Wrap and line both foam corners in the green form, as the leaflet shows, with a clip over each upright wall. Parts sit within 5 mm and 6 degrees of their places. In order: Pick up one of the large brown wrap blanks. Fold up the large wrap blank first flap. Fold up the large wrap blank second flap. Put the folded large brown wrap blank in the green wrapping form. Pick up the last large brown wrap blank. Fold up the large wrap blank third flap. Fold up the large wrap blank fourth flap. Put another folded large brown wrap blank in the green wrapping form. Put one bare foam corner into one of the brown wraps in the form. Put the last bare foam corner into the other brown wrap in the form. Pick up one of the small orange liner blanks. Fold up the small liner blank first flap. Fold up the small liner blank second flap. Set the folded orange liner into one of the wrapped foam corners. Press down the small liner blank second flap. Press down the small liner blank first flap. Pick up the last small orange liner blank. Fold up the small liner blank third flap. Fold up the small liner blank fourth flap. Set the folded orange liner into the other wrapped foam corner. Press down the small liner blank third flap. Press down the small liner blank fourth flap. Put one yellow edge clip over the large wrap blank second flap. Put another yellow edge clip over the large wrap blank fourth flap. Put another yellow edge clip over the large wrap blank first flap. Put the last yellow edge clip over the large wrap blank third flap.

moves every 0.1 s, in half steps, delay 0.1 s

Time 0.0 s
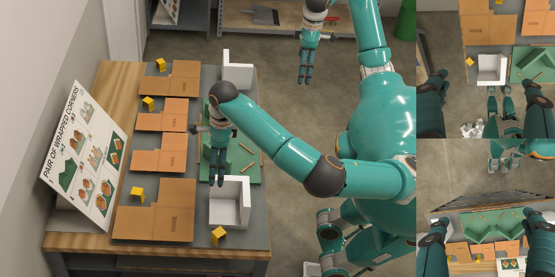C545 R587719552500600501491501400126t500425646i512574647m488574647e632673610 L517733460500600499510501600126t500575645i512426647m488426647e571687409

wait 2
R499498503
R499496507498498501500
R501492511496496502500
R501490515496494502500e516504510
R500486520495492503500e519506513
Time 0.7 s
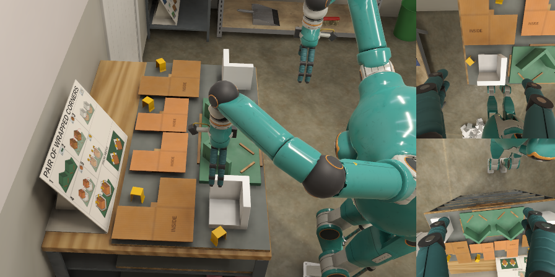C545 R587718554500600499492499400126t500425646i512574647m488574647e633674612 L517733460500600499510501600126t500575645i512426647m488426647e571687409

R500484524493492503500e520512519
R500484529493490503500e521514521
R502484532492488506500e524518522
R503484534490486507500e524524526
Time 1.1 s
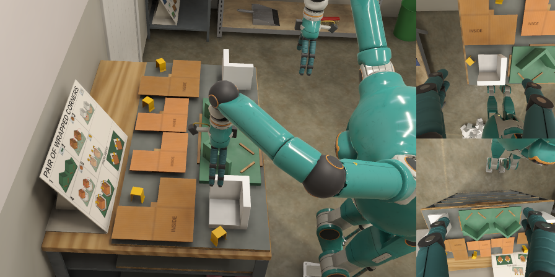C545 R587714559498600494499494400126t500425646i512574647m488574647e637676615 L517733460500600499510501600126t500575645i512426647m488426647e571687409

R504484536489482505500e522528527
R503484539487478506500e520530528
R504486540486476507500e518536529
R505488538486474507500e516540530
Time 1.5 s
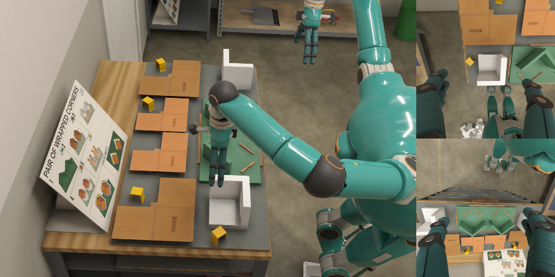C545 R588710567494598483515484402126t500425646i512574647m488574647e643685623 L517733460500600499510501600126t500575645i512426647m488426647e571687409

R505492538484470508500e509544529
R502494537483466510500e506548531
R500498533481464511500e498550528
R496504529480466509500
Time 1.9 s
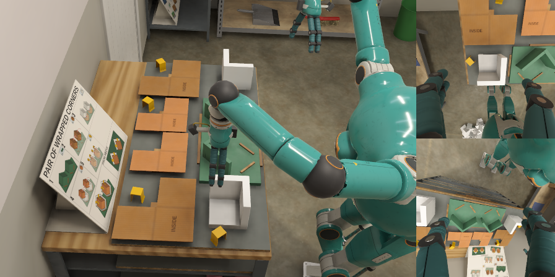C545 R588709574493595470536475410126t500425646i512574647m488574647e645693628 L517733460500600499510501600126t500575645i512426647m488426647e571687409

R490512525478472504500
R478522519473484495500e466562521
R466532512473498484500e452564516
R459538502474506477500e444562509
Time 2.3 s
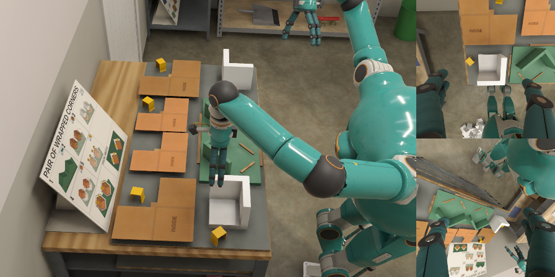C545 R586711580498588452553461425126t500425646i512574647m488574647e640706634 L518733460500600499510501600126t500575645i512426647m488426647e571687409

R455544490477508471500e439562502
R454544478481506469500e433550494
R452544465486504467500
R452544454491500467500
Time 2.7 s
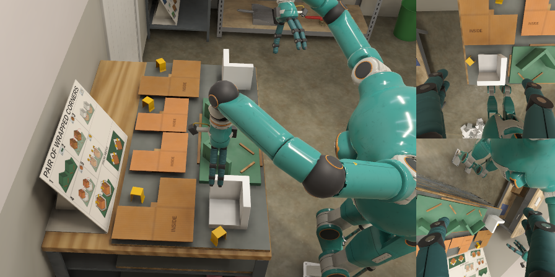C545 R577719578513577437540438432126t500425646i512574647m488574647e627719634 L518733460500600499510501600126t500575645i512426647m488426647e571687409

R456544444495496467500e417532471
R459540433502496466500e418520463
R465536426506494466500e417510455
R469536422512492470500e421504451
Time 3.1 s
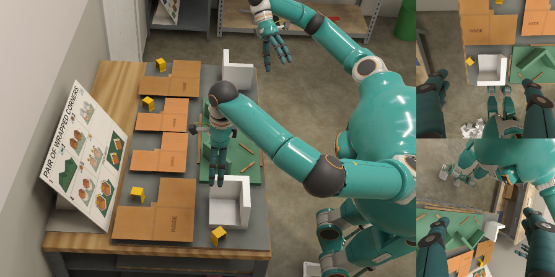C545 R567729566533569435523428435126t500425646i512574647m488574647e608726628 L517733460500600499510501600126t500575645i512426647m488426647e571687409

R470534417515490475500e422496444
R464530415513486485500e423486435
R454526411509480500500e425476427
R443526408503474516500e427468417
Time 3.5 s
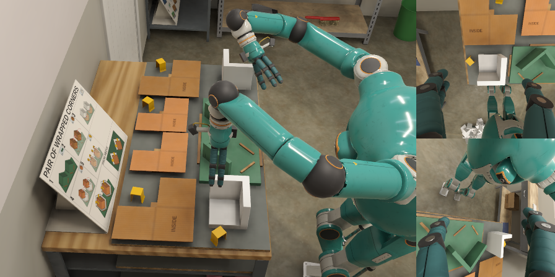C545 R561736548551566445515430430126t500425646i512574647m488574647e590725615 L517733460500600499510501600126t500575645i512426647m488426647e571687409

R436524407499470527500e436462411
R436518411498468534500e446454410
R439518418500466538500e459452413
R443514427505466538500e467450412
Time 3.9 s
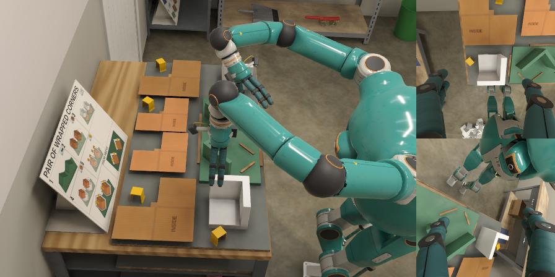C545 R547741528550575458541436435126t500425646i512574647m488574647e576717595 L517733460500600499510501600126t500575645i512426647m488426647e571687409

R445508435508468536500e479446415
R449504444510468535500e485450416
R454500455512468534500e493452424
R455494461512470534500e501452433
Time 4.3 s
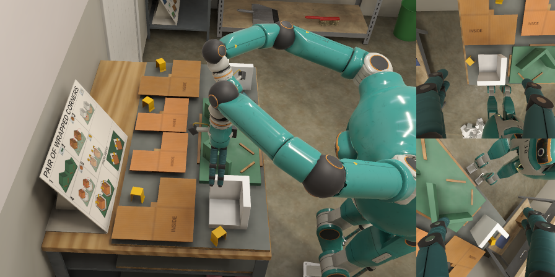C545 R535744514538589474571454447126t500425646i512574647m488574647e570706576 L517733460500600499510501600126t500575645i512426647m488426647e571687409

R459490469513474532500e501458437
R464486475516476528500e507464441
R468482480515478526500e506468448
R472484482513482523500e510470455
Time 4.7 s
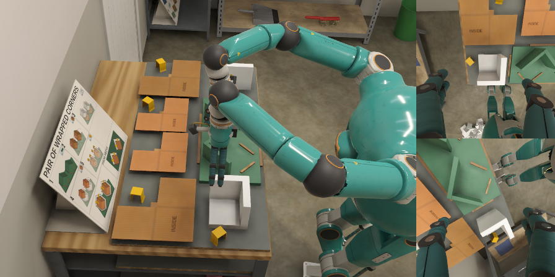C545 R526742507520597489589477460126t500425646i512574647m488574647e570696561 L517733460500600499510501600126t500575645i512426647m488426647e571686409

R476480487511484519500
R482484491510488515500
R486486493508490512500
R490490494506492508500
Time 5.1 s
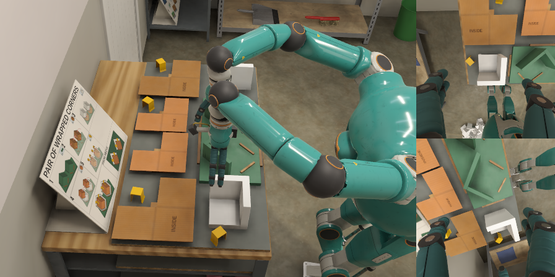C545 R520738504506600500596495471126t500425646i512574647m488574647e572691551 L518733460500600499510501600126t500575645i512426647m488426647e571687409

R495494498
R498498501501500502500
R500500500
hold
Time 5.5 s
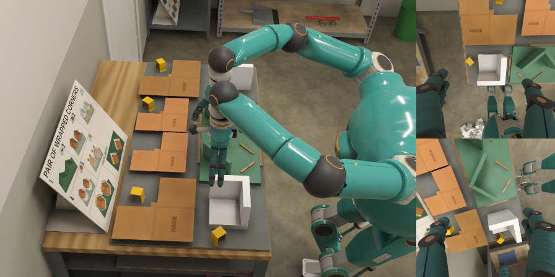C545 R518737504503600503596498473126t500425646i512574647m488574647e573691550 L517733460500600499510501600126t500575645i512426647m488426647e571687409

hold
B502499502
B509496514
B521492531
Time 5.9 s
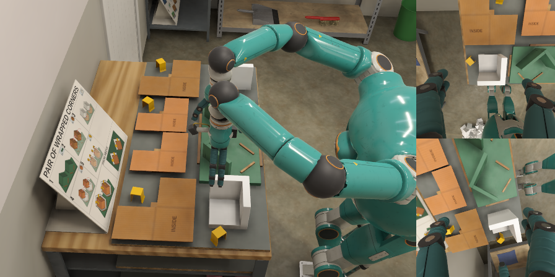C545 R518736502502600503597499475126t500425646i512574647m488574647e570691550 L517733458500600499508501600126t500575645i512426647m488426647e571687408

B532489547
B538486556
B539486557
B534488549
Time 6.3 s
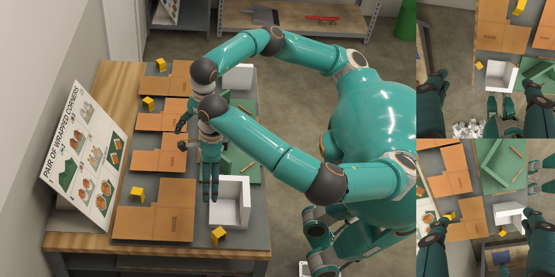C545 R504737489502600503599498488126t500425646i512574647m488574647e554691544 L510733445500600499494501600126t500575645i512426647m488426647e571687403

B523492534
B510496516
hold
hold
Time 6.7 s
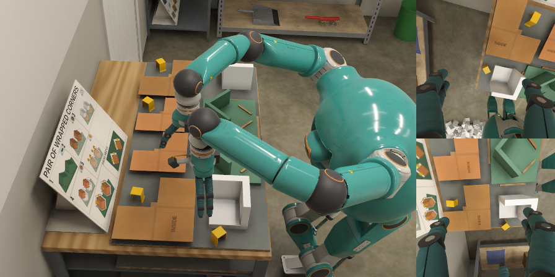C545 R497737479502600503600498497126t500425646i512574647m488574647e539691537 L506733436501600500486501599126t500575645i512426647m488426647e571687399

hold
hold
hold
hold
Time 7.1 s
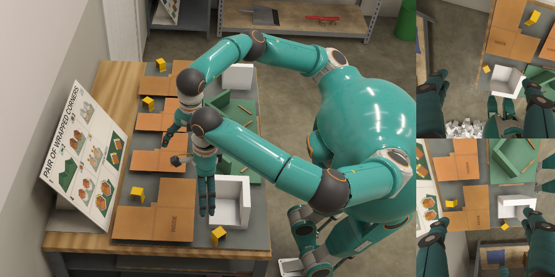C545 R498737479502600503600498497126t500425646i512574647m488574647e540691537 L507733436500600499486501599126t500575645i512426647m488426647e571687399

hold
R493500499 L502500499505490497500t500492500i500508500m500508500
R483500497 L501502497510478493500t500488500i500512500m500512500
R472502493 L501502493520460486500t500488500i500512500m500512500
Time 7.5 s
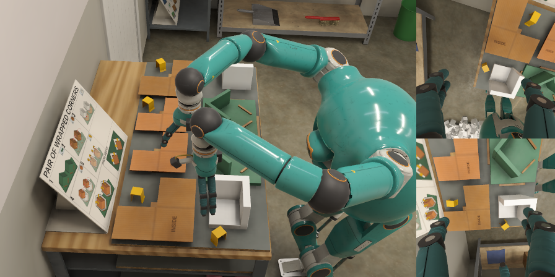C545 R497737479502600503600498497126t500425646i512574647m488574647e540691536 L507733436502600502481498598124t500571646i512430647m488430647e571687399

R465502492 L503502492526444481500t500491499i500511499m500511499
R475510494 L506502488532436478500t500493500i500511500m500511500
R486518498 L506502490534434477500t500494500i500511500m500511500
R491536500 L506502490532434474500t500494500i500512500m500512500
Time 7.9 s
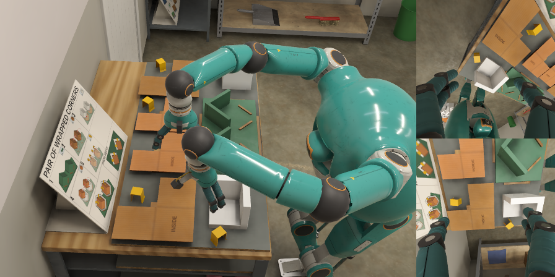C545 R491739478502600503600498497126t500425646i512574647m488574647e541696528 L509733435511595529436485575095t500558646i512446647m488446647e572692394

R495554498 L506502490530434470500t500494500i500512500m500512500e516516473
R497568499 L505504491529436464500t500493500i500512500m500512500e514514478
R496576500 L506504490531440459500t500492500i500512500m500512500
R496582500 L506504490529444453500t500491500i500512500m500512500
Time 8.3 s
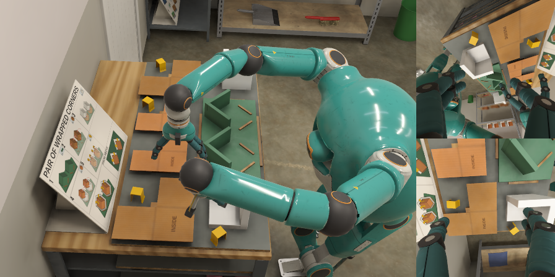C545 R490751478502600503600498497126t500425646i512574647m488574647e538699531 L510734434514584552408492538077t500552646i512458647m488458647e575694390

R496584500 L506504490527446450500t500491500i500510500m500510500
R496582500 L505504491527450445500t500491500i500505500m500505500
R496580500 L506504490528454442500t500491500i500504500m500504500
R496568497 L507506492526458439500t500489500i500502500m500502500
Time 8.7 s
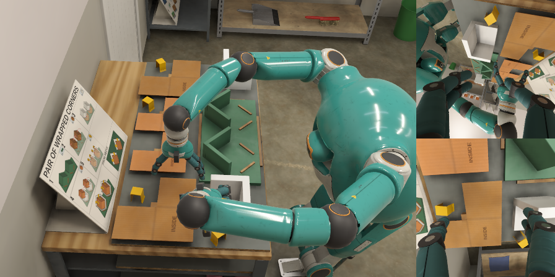C545 R489771478502600503600498497126t500425646i512574647m488574647e534710534 L511734432519562576405532497055t500540646i512468647m488468647e576702385

R497554499 L507506492525462435500t500496499i500505499m500505499
R497538499 L506506493523470432500t500486497i500512497m500512497e491526500
R499524498 L506506493524474429500t500497500i500502500m500502500e487528502
R500510500 L506506495524478429500t500487498i500507499m500507499e488532499
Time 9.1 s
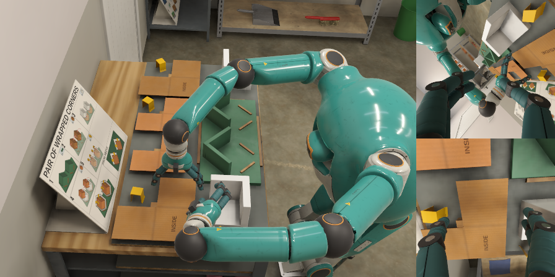C545 R488780477502600503600498497126t500425646i512574647m488574647e534714533 L513734431522540589431571486038t500530644i512475645m488475645e575706384

L507506492523482427500t500502501i500494501m500494501e490534498
L506506495524484429500
L506506495522486434500
L506504495516490450500
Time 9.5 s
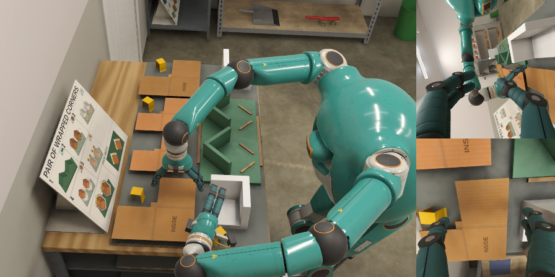C545 R488780477502600503600498496126t500425646i512574647m488574647e533715533 L514735430523511597479598494039t500529645i512473646m488473646e573713384

L505502497510494469500
L502500499506496484500
hold
hold
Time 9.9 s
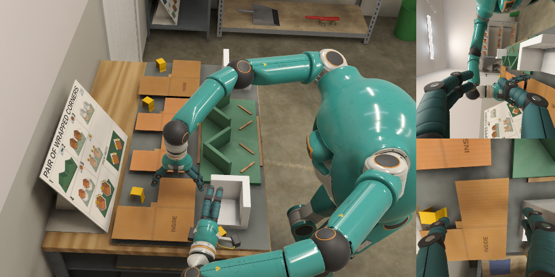C545 R488780477502600503600498496126t500425646i512574647m488574647e533714533 L515735429520500598501600500042t500530645i512471646m488471646e575716381

R498514501
R496528502
R498546501
R498556501
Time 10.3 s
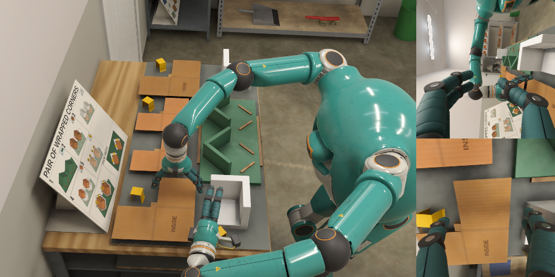C545 R488784477502600503600498496126t500425646i512574647m488574647e533716533 L515735429520500598500600500042t500530645i512471646m488471646e575716381

R500550500
R499534498500498500500
R500516500
hold
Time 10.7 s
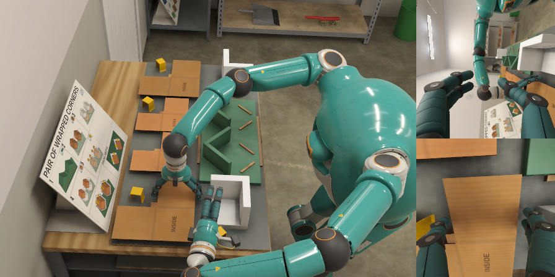C545 R488794477502600504600498497126t500425646i512574647m488574647e533722532 L515735429520500598500600500042t500530645i512471646m488471646e575716381

hold
R500500500
Rt500504500i500496500m500496500
Rt500512500i500488500m500488500
hold
Rt500502500i500499500m500499500
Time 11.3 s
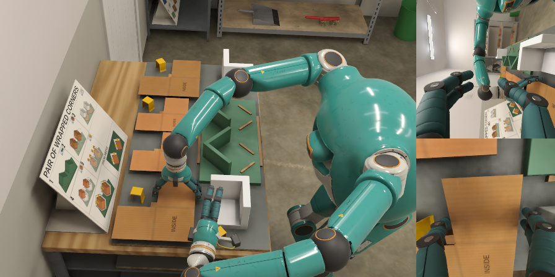C545 R488794477502600503600498497123t500429646i512569647m488569647e533722532 L515735429520500598500600500042t500530645i512471646m488471646e575716381

Rt500504502i500499501m500499501
Rt500510504i500494503m500494503
Rt500513504i500490503m500491503
Rt500513502i500489502m500489502
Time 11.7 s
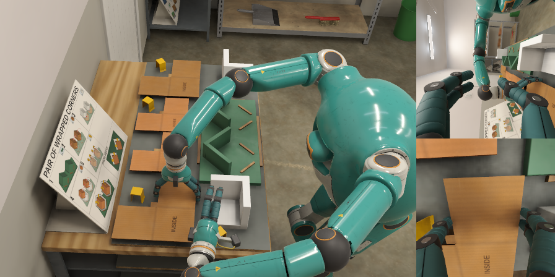C545 R488794477502600503600498497117t500433646i512567647m488566647e533722532 L515735429520500598500600500042t500530645i512471646m488471646e575716381

Rt500513502i500489502
hold
hold
R500484500 L498486501499500498500
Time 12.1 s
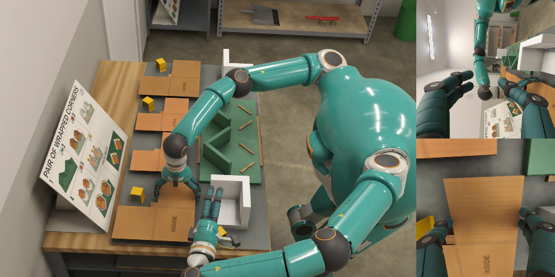C545 R488794477502600503600498497115t500433647i512566647m488565647e533722532 L515735429520500598500600500042t500530645i512471646m488471646e575716381

R500466500 L498466501496500497500
R500448500 L496434502495500494500
R502434499 L495410503495500489500
R499410498 L495392503494500487500e502448513
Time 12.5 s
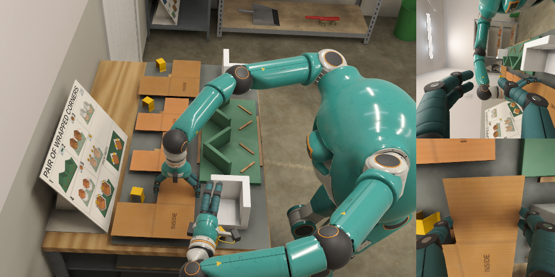C545 R488787478502600504600498497115t500434647i512566647m488565647e533719533 L514727429520501598503600498042t500530645i512471646m488471646e576713382

R498390501 L494388501491500486500
R500378500 L495398503492500488500
R503380501502502499500 L493422503495500489500
R515390499502510499500 L482450504498500492500
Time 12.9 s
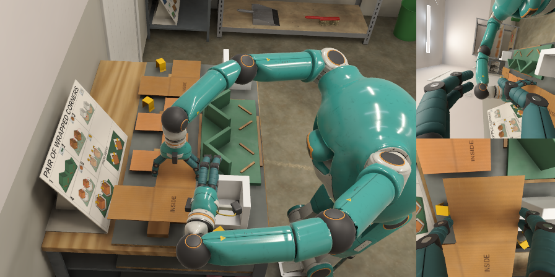C545 R488765477502600503600498497115t500434647i512566647m488565647e535707532 L513704430520506598512599492042t500530645i512471646m488471646e575703385

R533410500500520500500 L472480507497498495500
R555442503500534500500 L473508508497498495500
R577468503500544500500 L481532507497500495500
R588488503500550500500e506452564 L490566502496500491500
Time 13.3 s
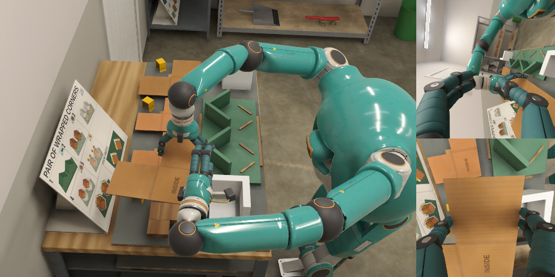C545 R495745478502600503598498482115t500434647i512566647m488565647e538696535 L508699431520507598517598489043t500530645i512471646m488471646e569702391

R589496502498552501500e510454553 L494592501492498488500
R588500505499552498500 L494608501492498488500e500530491
R588500505499552498500 L492614502492498488500
R586500504499552498500 L493610503492498488500
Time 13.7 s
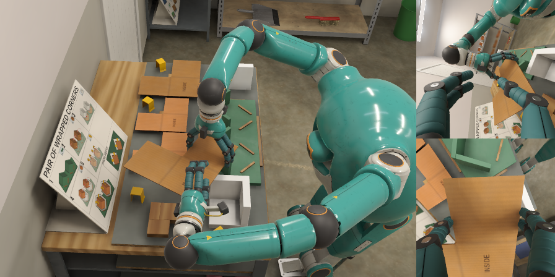C545 R516743478502600502582499443115t500434647i512566647m488565647e540684548 L506720432520510597526595485043t500530645i512471646m488471646e567710390

R583502503499550498500 L494600501492498488500
R568500503499540498500 L496572500494500492500
R547500502499528498500 L498544501496500495500
R523500502501516497500 L498522501
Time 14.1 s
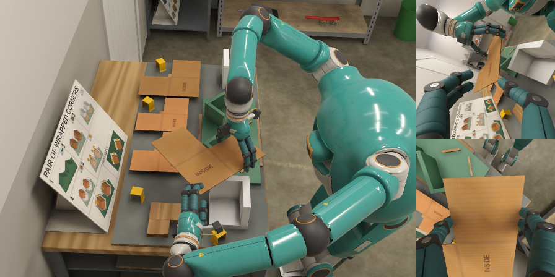C545 R531744479503600501561499421115t500434647i512566647m488565647e543679552 L505738432520513597533592481043t500530645i512471646m488471646e565717391

L500508500499500498500
L500500500
hold
hold
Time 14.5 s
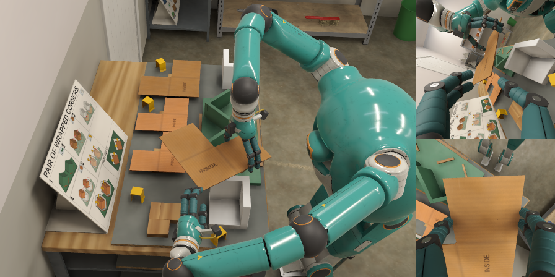C545 R534744479504600501555499416115t500434647i512566647m488565647e544678552 L505741432520514597534592480043t500530645i512471646m488471646e565718391

hold
L500504504504500509500t500496501i500504501m500504501
L502512508511502519500
L502524514520504533500t500495500
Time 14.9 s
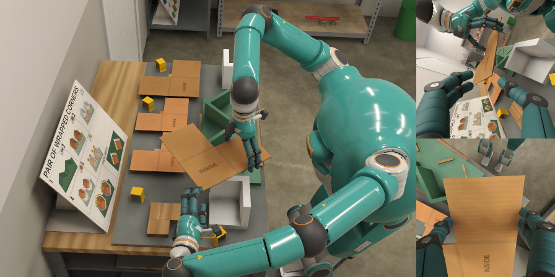C545 R534744479504600501555499417115t500434647i512566647m488565647e544678552 L505741433520513597532593481042t500530645i512471646m488471646e565718391

L504530522527506543500t500494500i500505500m500505500
L506526532522504538500t500494500i500506500m500506500
L507516539514502524500t500495500i500506500m500506500e503504496
L510506544508502512500t500494500i500506500m500506500
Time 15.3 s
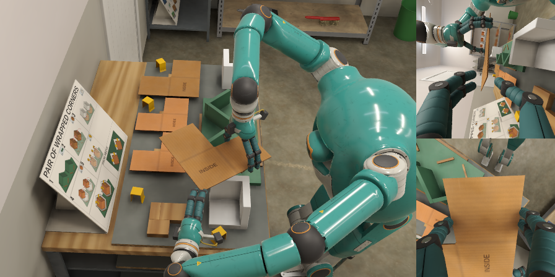C545 R534744479504600501555499417115t500434647i512566647m488565647e544678552 L506746438521502598505600497030t500523646i512477647m488477647e565725390

L512502549t500494500i500506500m500506500
L508502540t500494500i500506500m500506500
L506500526t500494500i500506500m500506500
L503500512t500494500i500506500m500506500
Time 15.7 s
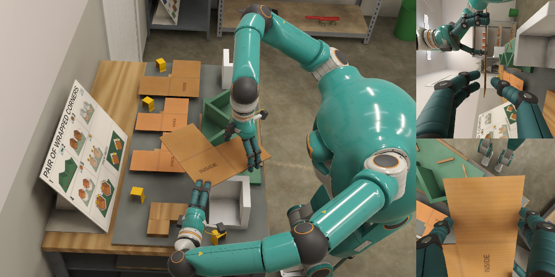C545 R534744479504600501555499417115t500434647i512566647m488565647e544678552 L508747447522500598500600500016t500517646i512483647m488483647e566723389

Lt500494500i500506500m500506500
Lt500494500i500506500m500506500
Lt500494500i500506500m500506500
Lt500497499i500504499m500504499
